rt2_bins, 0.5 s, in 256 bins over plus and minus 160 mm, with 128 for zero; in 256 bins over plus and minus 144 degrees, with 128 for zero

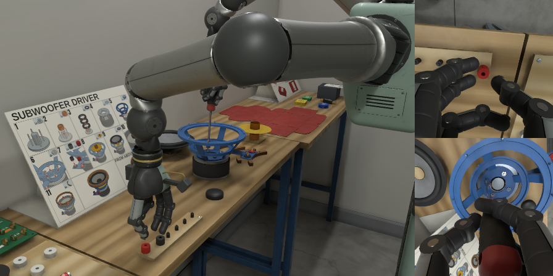R 552 -23 1097, 5 6 -100, -97 24 -3, 23, tips 0 -11 146, 23 -1 142, 0 29 151, -23 3 139. L 431 465 922, -1 0 -100, 1 100 0, 18, tips 0 18 145, 23 -15 147, 0 -17 146, -23 20 108. Base. Camera -15 1076 1380, 43 -84 -32, -88 -47 3

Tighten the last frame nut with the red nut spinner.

0 128 131 128 128 128 181 240 128 128 128 128 128 128 128 128 128 128 128 128 128 128 128 128 128 128 219 128 128 128 128 128 128 128 128 128 128 128 128 128 128 128
